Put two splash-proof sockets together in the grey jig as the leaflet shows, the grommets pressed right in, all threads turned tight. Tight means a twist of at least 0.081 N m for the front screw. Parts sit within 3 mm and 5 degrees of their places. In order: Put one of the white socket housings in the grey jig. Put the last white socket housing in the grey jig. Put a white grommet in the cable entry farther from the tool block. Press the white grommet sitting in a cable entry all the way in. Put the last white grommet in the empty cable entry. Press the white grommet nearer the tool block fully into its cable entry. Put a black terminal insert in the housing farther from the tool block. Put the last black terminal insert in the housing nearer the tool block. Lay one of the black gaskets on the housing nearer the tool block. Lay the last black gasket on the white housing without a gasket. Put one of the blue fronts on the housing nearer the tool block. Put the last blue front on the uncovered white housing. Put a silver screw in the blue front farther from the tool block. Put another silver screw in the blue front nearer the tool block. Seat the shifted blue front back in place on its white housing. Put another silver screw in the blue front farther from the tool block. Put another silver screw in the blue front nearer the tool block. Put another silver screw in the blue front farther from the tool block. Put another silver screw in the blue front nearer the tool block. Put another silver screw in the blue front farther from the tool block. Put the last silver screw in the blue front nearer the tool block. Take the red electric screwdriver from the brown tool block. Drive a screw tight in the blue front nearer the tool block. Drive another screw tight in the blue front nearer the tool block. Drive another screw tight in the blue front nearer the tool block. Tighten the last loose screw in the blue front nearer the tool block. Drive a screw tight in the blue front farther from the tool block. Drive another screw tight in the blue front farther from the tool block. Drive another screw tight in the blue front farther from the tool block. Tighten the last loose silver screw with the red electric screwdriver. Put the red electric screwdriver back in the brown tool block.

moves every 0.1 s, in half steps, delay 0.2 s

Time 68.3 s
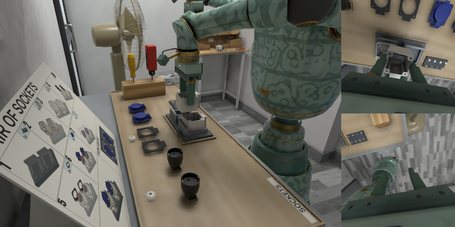C526 R524531522501600500469500595054e549490588 L510570419501600500471501596057e564498375

L496524535500498500500
L499530514
L500526502
L502514498
hold
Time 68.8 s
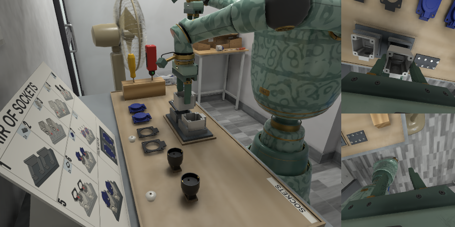C526 R524531522501600500469500595054e549490588 L509576428500600500469500595057e560502381

hold
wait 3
L502496500
hold
hold
hold
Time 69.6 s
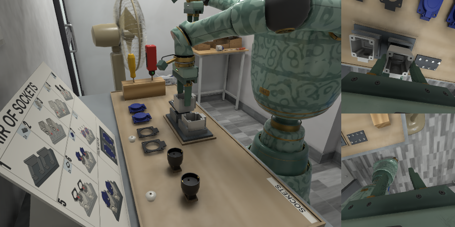C526 R524531522501600500469500595054e549490588 L509577427500600500469500595057e560502381

L498508498507500503500
L495516495511500506500
L495518493511500506500
L495516495511500504500
L498512498
L500508498
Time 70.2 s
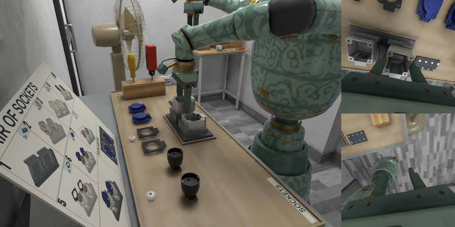C526 R524531522501600500469500595054e549490588 L508580426497600506470493595057e562506377

hold
L499502496
L500506498494500499500
L500510498489500498500
L500508498491500497500
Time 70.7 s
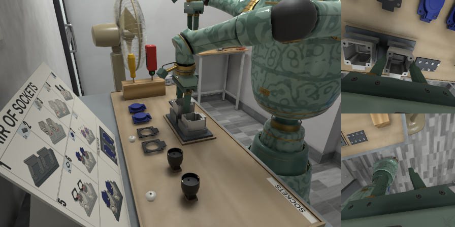C526 R524531522500600500469500595054e549490588 L508582426497600508470491595057e562507377

L500502498
hold
hold
L500508498496500501500
L500514500494500499500
